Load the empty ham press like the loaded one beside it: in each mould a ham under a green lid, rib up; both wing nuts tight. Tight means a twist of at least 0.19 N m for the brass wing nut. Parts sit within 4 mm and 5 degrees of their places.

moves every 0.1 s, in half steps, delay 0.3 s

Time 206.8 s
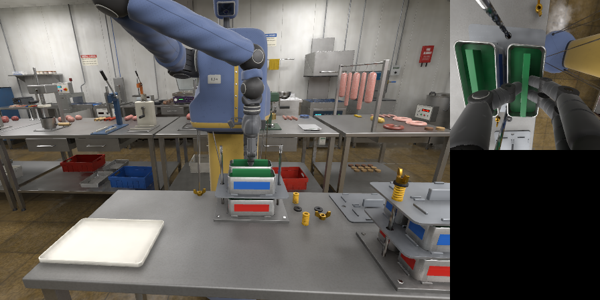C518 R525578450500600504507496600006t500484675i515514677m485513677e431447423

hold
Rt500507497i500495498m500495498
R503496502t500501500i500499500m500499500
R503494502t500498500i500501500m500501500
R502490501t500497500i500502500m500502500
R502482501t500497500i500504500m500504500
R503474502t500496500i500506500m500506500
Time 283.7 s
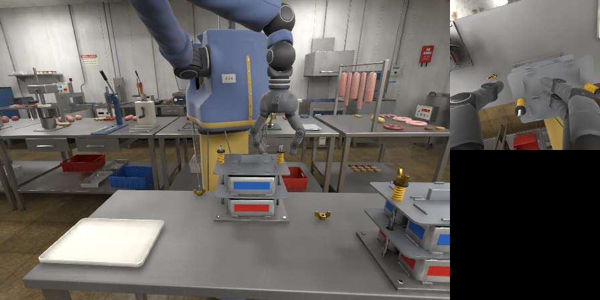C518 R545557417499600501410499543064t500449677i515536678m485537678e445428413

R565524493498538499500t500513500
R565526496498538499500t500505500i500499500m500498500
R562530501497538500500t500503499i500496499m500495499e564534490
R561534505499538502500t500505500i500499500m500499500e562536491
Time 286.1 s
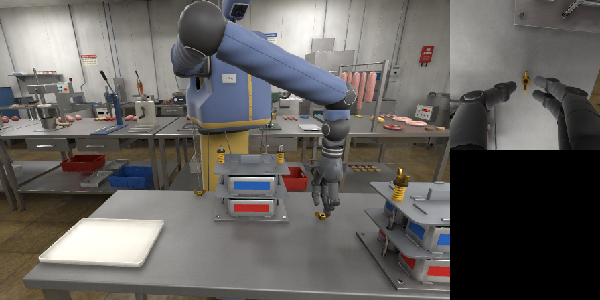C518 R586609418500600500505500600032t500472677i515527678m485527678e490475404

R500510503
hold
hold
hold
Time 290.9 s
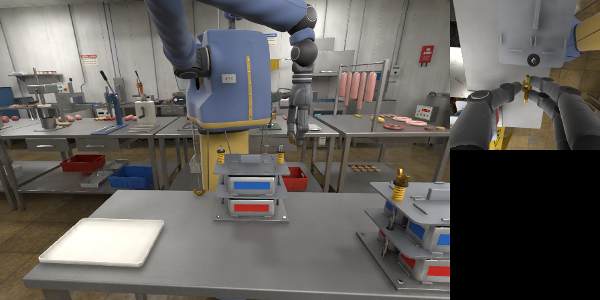C518 R561552433501600499506501600010t500482676i515516677m485515678e461434410

hold
R502498504
hold
hold
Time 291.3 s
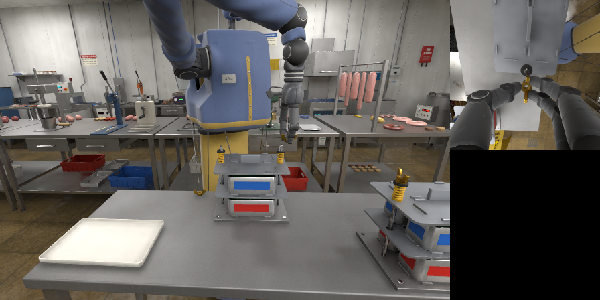C518 R557552436500600500507500600010t500482676i515516677m485515678e458431411

hold
R493500502
R485502504498498499500
R479502505
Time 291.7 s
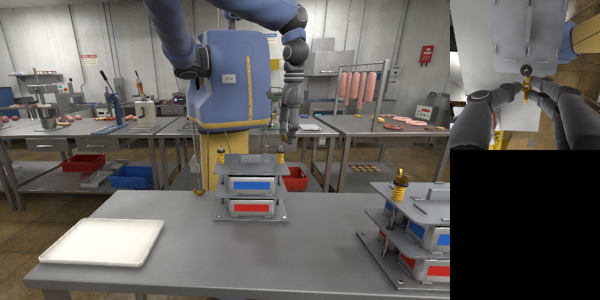C518 R557552437500600500507500600010t500482676i515516677m485515678e458431411

R478502506
R482504504
R488506503
R495504504
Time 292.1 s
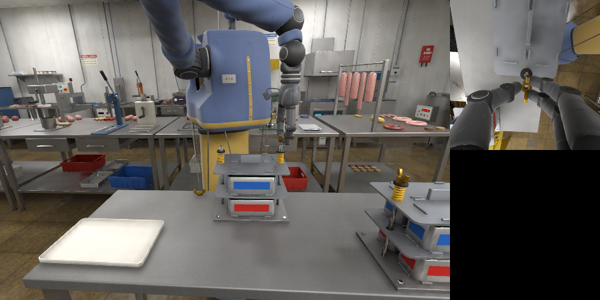C518 R554553437500600500506500600010t500482676i515516677m485515678e455432411

hold
hold
hold
R500500503499498502500
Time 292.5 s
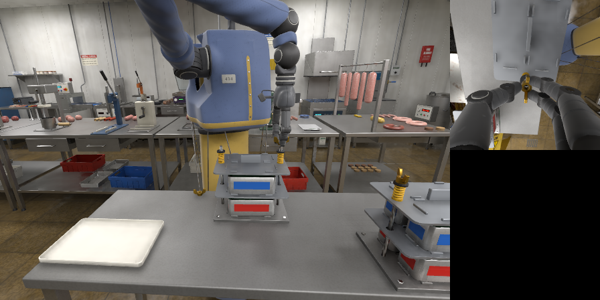C518 R550554437500600500506500600010t500482676i515516677m485515678e452433411

R500502503
R502502504
R502502504
R502504504
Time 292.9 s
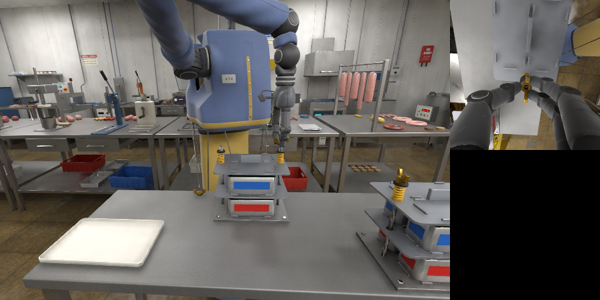C518 R550555437500600500505501600010t500482676i515516677m485515678e452433411

R500504503
R502506501
R503508502
R502510504
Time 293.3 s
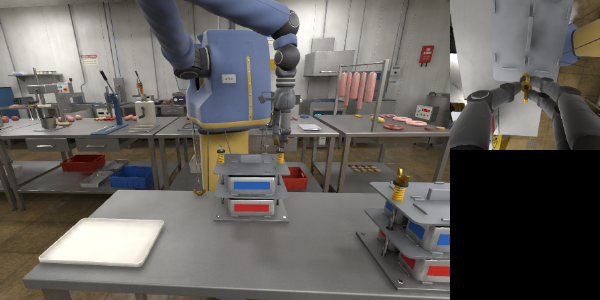C518 R550556437500600499505501600010t500482676i515516677m485515678e453433410

R502510504
R500508503
R500496503
hold
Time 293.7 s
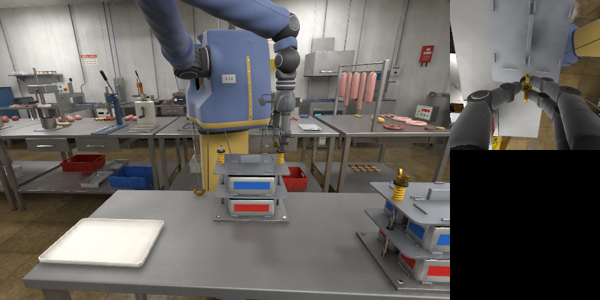C518 R551558437500600499505501600010t500482676i515516677m485514678e454435410

hold
hold
R502498504
Rt500505498i500496499m500496498
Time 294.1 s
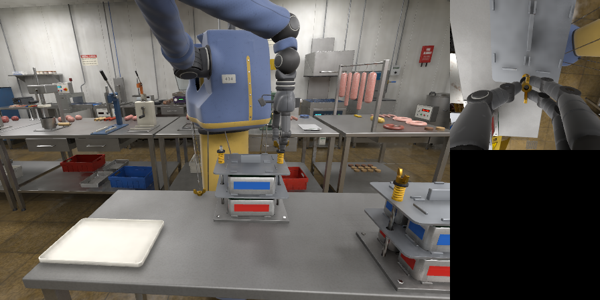C518 R551558437500600499505501600010t500482676i515516677m485515678e453435410

Rt500501500i500499500m500499500
Rt500499500i500501500m500501500
Rt500498500i500502500m500503500
Rt500497500i500504500m500504500
Rt500496500i500505500m500506500
Rt500487500i500514500m500514500
Rt500482500i500519500m500520500
Rt500485500m500516500
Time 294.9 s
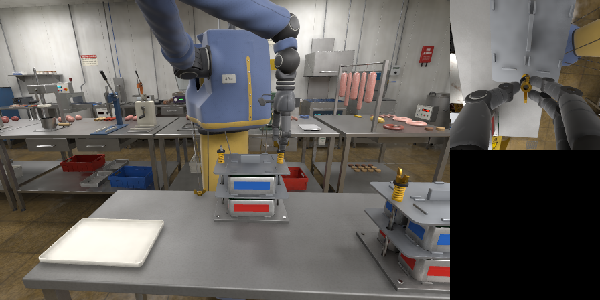C518 R551558437500600499505501600017t500479676i515519678m485518678e453435410

hold
hold
hold
hold
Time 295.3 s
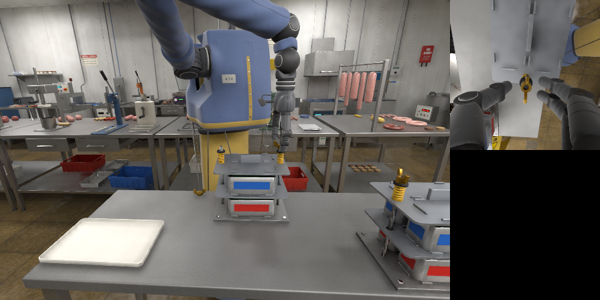C518 R551558437500600499505501600052t500462677i515537678m485537678e454435410

hold
R481490533
R464484563
R471486573e489490504
R494492568e514496501
R527498555502500501500e540498500
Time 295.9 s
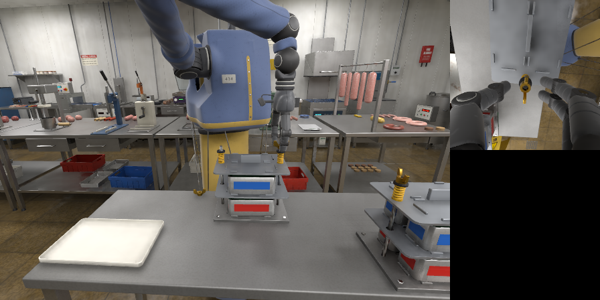C518 R548557441500600499505501600056t500460677i515538678m485538678e451434410

R554500535e556500499
R565498503t500503499
R556498474
R530498450t500501500
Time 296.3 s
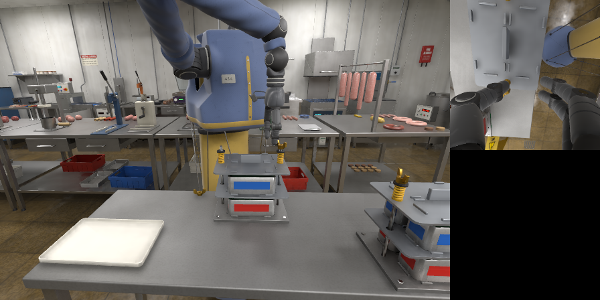C518 R548556453500600499505501600058t500458677i515538678m485538678e460432411

R500500440
R468500449t500498501
R447500471t500497501e431502499
R441498506t500496501e439498502
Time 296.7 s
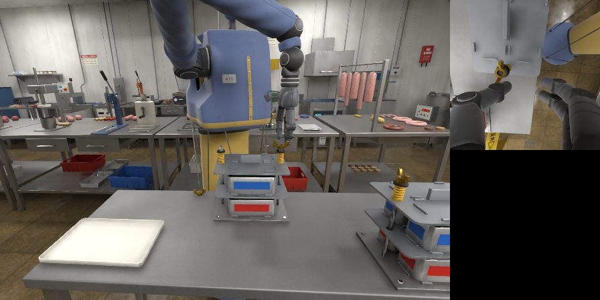C518 R557556446499600500505500600053t500463676i515539678m485538678e461434410

R450496538e457500501
R476496559t500498500e494498501
R507498565e527496500
R538500553t500502499e553498499
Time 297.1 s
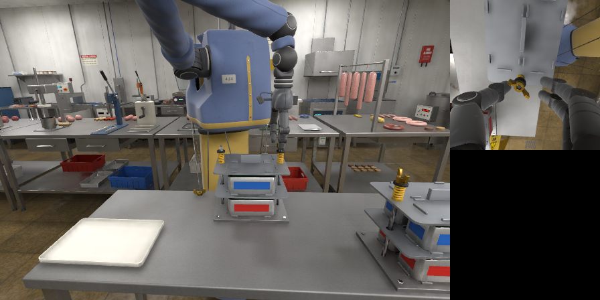C518 R548556441500600500505500600055t500460677i515538678m485538678e452434410

R557500530t500504499e558502498
R562498496
R554498468t500504500
R525498446
